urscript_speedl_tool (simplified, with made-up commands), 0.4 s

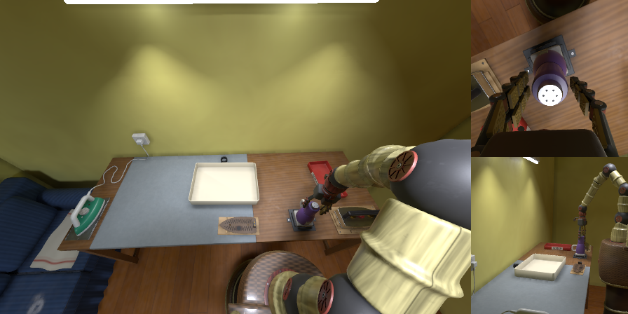R 397 777 319, 0 100 0, -95 0 30, 70. Base. Camera 969, 0 77 64, 100 0 0

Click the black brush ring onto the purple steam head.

speedl(in_tool([-0.005, 0.017, -0.173, 0.00, 0.00, -0.06]), a=5)
rq_move(120)
set_base([0.000, 0.000, 0.000])
